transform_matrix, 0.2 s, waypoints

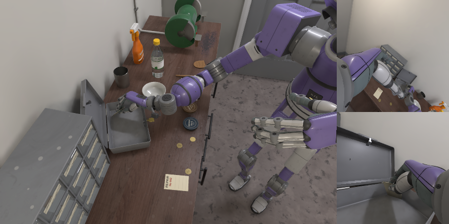R 594 -526 72, 64 -38 -67, 15 -79 60, 0, tips 15 40 124, 21 52 125, 4 52 124, -12 50 122. L 490 29 500, -5 -90 -44, -100 4 2, 96, tips 15 12 123, 21 -106 124, 4 -106 125, -13 -107 122. Camera 850 127 858, -40 -50 -77, -78 63 0
right matrix: 0.757 0.151 0.635 0.594 0.480 -0.789 -0.385 -0.526 0.443 0.596 -0.670 0.072; gripper: 0.000; thumb: 0.015 0.040 0.124; index: 0.021 0.052 0.125; middle: 0.004 0.052 0.124; ring: -0.012 0.050 0.122
left matrix: -0.004 -0.999 -0.046 0.490 -0.437 0.043 -0.898 0.029 0.899 0.017 -0.437 0.500; gripper: 0.096; thumb: 0.015 0.012 0.123; index: 0.021 -0.106 0.124; middle: 0.004 -0.106 0.125; ring: -0.013 -0.107 0.122

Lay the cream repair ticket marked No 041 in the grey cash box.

right matrix: 0.758 0.151 0.635 0.594 0.480 -0.789 -0.384 -0.526 0.442 0.596 -0.670 0.072; thumb: 0.015 0.048 0.121; index: 0.020 0.044 0.123; ring: -0.012 0.048 0.121
left matrix: -0.004 -0.999 -0.046 0.490 -0.437 0.043 -0.898 0.029 0.899 0.017 -0.437 0.499
